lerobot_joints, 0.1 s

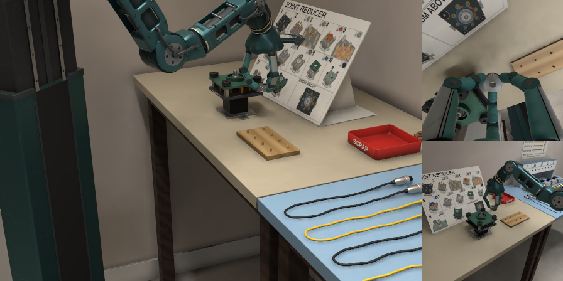R joints -65 22 92 12 -76 163, 266 448 959, 1 1 -100, -12 -99 -1, 30, tips 0 -23 152, 20 12 152, -20 11 152. Torso joints 779. Base. Camera 953 -1066 1477, -46 81 -38, 88 48 -3
{"j1.pos": -65.0, "j2.pos": 22.4, "j3.pos": 92.4, "j4.pos": 11.6, "j5.pos": -75.9, "j6.pos": 163.1, "grip.pos": 20, "thumb_x.pos": 0.0, "thumb_y.pos": -23.0, "thumb_z.pos": 152.5, "index_x.pos": 20.2, "index_y.pos": 11.6, "index_z.pos": 152.4, "middle_x.pos": -19.9, "middle_y.pos": 11.5, "middle_z.pos": 152.2, "t1.pos": 779.0, "forward.pos": 0.0, "left.pos": 0.0, "turn_left.pos": 0.0}

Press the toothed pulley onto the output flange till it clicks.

{"j1.pos": -69.6, "j2.pos": 24.9, "j3.pos": 95.9, "j4.pos": 10.8, "j5.pos": -82.1, "j6.pos": 165.3, "grip.pos": 10, "thumb_x.pos": 0.0, "thumb_y.pos": -9.0, "thumb_z.pos": 146.5, "index_x.pos": 3.2, "index_y.pos": 1.6, "index_z.pos": 144.4, "middle_x.pos": -4.4, "middle_y.pos": 2.0, "middle_z.pos": 144.7, "t1.pos": 778.9, "forward.pos": 0.1, "left.pos": 0.0, "turn_left.pos": 0.0}
